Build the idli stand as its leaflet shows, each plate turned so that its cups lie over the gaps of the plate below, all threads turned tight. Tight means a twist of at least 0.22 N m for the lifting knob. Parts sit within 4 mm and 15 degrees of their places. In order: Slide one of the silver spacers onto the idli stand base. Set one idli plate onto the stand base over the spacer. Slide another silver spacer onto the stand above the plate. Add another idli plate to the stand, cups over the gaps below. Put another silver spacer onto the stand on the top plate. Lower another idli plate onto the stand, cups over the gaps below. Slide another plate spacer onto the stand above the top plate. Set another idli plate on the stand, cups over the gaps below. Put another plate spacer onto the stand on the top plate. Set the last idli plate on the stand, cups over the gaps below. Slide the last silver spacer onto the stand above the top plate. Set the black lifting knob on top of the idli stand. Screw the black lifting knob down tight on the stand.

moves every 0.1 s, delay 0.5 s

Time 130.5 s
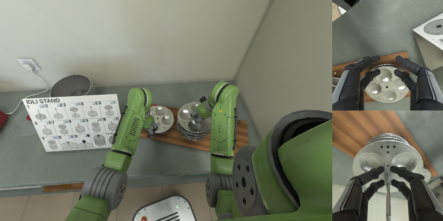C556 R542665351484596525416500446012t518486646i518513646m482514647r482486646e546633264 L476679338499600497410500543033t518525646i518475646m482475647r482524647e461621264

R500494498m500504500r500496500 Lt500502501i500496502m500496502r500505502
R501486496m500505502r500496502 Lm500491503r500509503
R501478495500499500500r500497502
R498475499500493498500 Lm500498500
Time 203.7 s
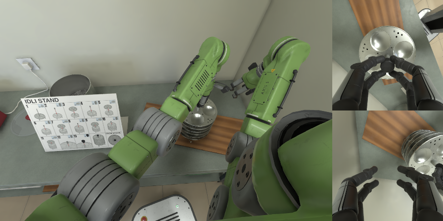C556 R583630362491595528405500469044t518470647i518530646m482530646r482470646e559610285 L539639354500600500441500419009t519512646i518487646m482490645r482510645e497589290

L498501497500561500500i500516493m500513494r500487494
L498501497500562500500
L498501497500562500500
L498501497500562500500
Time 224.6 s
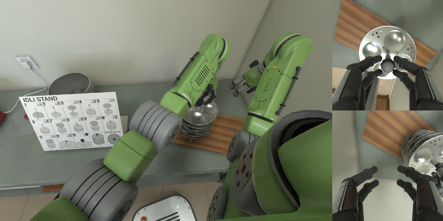C556 R583627363491595528405500469044t518470647i518530646m482530646r482470646e559606285 L539637354500600500594500535024t518520646i518480646m482480646r482520646e496581290

L498499498500439500500
L498498498500439500500
L499499498500439500500
L499499498500439500500
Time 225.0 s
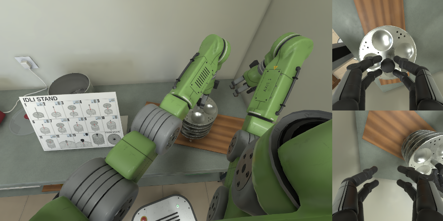C556 R583627363491595528405500469044t518470647i518530646m482530646r482470646e559606285 L539637354500600500532500595024t518520646i518480646m482480646r482520646e496585290

L499499497500439500500
L499499497500438500500
L499499498500438500500
L498499498500439500500
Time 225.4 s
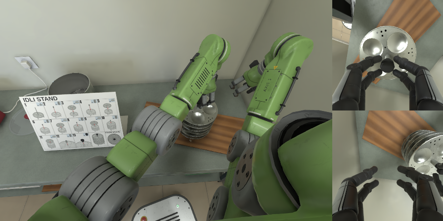C556 R583627363491595528405500469044t518470647i518530646m482530646r482470646e559606285 L539637355500600500440500580024t518520646i518480646m482480646r482520646e497587291

L498499498500439500500
L499499498500439500500
L499499498500438500500
L499499498500438500500
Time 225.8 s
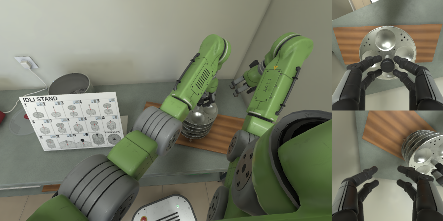C556 R583627363491595528405500469044t518470647i518530646m482530646r482470646e559606285 L539637354500600500401500516024t518520646i518480646m482480646r482520646e497588291

L498499498501452500500
L498499498501475500500
hold
L499499497
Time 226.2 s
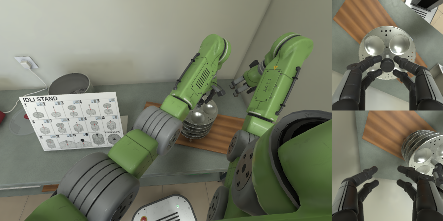C556 R583627363491595528405500469044t518470647i518530646m482530646r482470646e559606285 L539637354500600500432500427024t518520646i518480646m482480646r482520646e497587291

hold
hold
Lt500495500i500504500m500505500r500495500
hold
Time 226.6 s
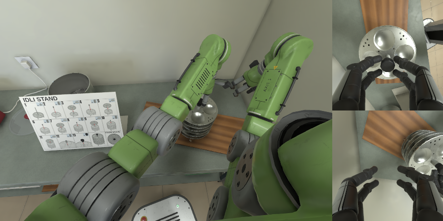C556 R583627363491595528405500469044t518470647i518530646m482530646r482470646e559606285 L539637355500600500470500405024t518520646i518480646m482480646r482520646e497588291

Lm500505500
Lt500495500i500504500m500505500r500495500
Li500504500m500505500r500495500
Lt501500500
Lt500497499i500503499m500504498r500497499
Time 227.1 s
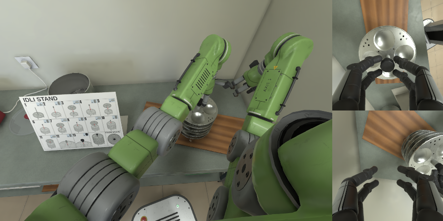C556 R583627363491595528405500469044t518470647i518530646m482530646r482470646e559606285 L539637354500600500469500405022t518519646i518481646m482481647r482520646e497588291

Lt500493497i500509496m500510495r500492496
Lt500491497i500511496m500511495r500490496
Li500510496
L499499498500510499500r500493497
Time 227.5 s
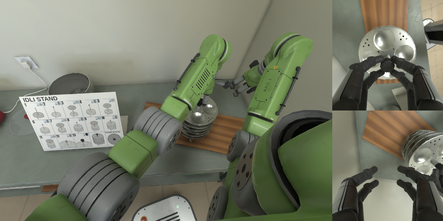C556 R583627363491595528405500469044t518470647i518530646m482530646r482470646e559606285 L539637354500600500469500405013t519514647i518485647m482487647r482513647e497588291

L499500498500528500500
L499501498500541500500t499494497m500508497
L499502497500546500500t499493496i500511495m500509496r500492496
L499502497500547500500t499492496i500513495m500511496r500490496
L499503497500548500500t499491496i500514494m500512495r500489495
L499504497500547500500
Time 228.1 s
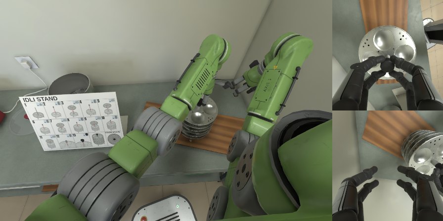C556 R583627362491595528405500469044t518470647i518530646m482530646r482470646e559606285 L539637354500600500465500406009t519512646i518487646m482490645r482510645e497588291

L498504497500547500500
L498505497500547500500
L498506497500547501500
L498506497500547501500
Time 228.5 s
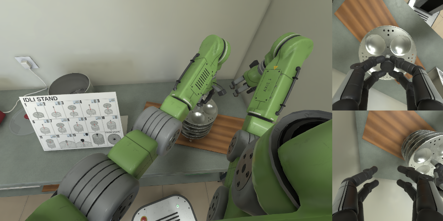C556 R583627363491595528405500469044t518470647i518530646m482530646r482470646e559606285 L539638355500600500413500451008t519511645i518487645m482490645r482510645e497588291

L498506497500548501500
L498506497499548501500
L498506497499547501500
L498506497500547500500
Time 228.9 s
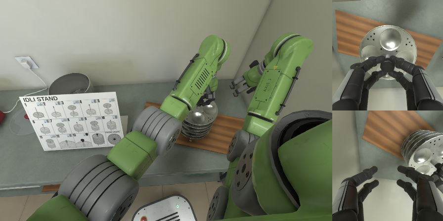C556 R583627363491595528405500469044t518470647i518530646m482530646r482470646e559606285 L539638355501600501400501508008t519511645i518487645m482491645r482510645e497588291

L497506497500547500500
L497506497500547500500
L497506498500547501500i501513495m501510496r501490496
L497506498500548501500
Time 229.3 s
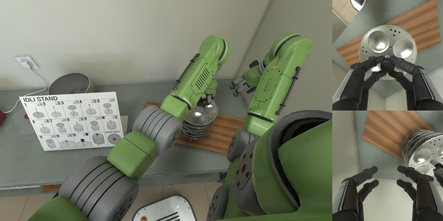C556 R583627363491595528405500469044t518470647i518530646m482530646r482470646e559606285 L539638355500600501427500568008t519511645i518487645m482491645r482510645e497586291

L497506498500548501500
L497506498499547500500i501514494m501510496r501490496
L497506498499547500500
L497506498500547500500i501514494m501509496r501490496
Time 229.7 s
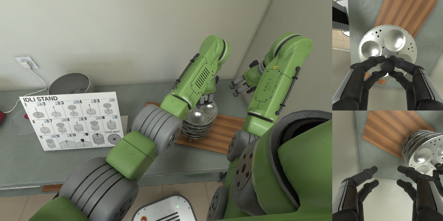C556 R583627363491595528405500469044t518470647i518530646m482530646r482470646e559606285 L540638355501600501493499600007t519511645i518487645m482491645r482509644e496585291

L498506498500547501500i501514494m501509496r501490496
L498506499500542501500i501514494m501509497r501490496
L498506499500533500500i500513495m500511496r500488495
L498505499500525500500
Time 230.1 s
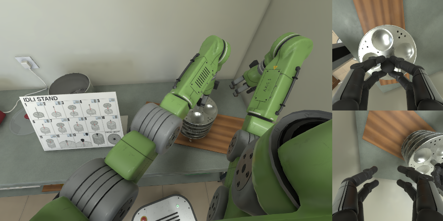C556 R583627363491595528405500469044t518470647i518530646m482530646r482470646e559606286 L539638355500600500557500582007t519511645i518488645m482492644r482509645e496582291

L498505499500522500500
L498505499500522500500
L498505499500522500500
L498505499499522501500
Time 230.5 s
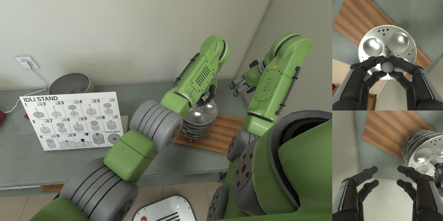C556 R583627363491595528405500469044t518470647i518530646m482530646r482470646e559606286 L540638355500600500592500540007t520510645i518487645m482492644r482509645e497580291

L498505499499522501500
L499505499500517500500
L499505499500509500500
hold
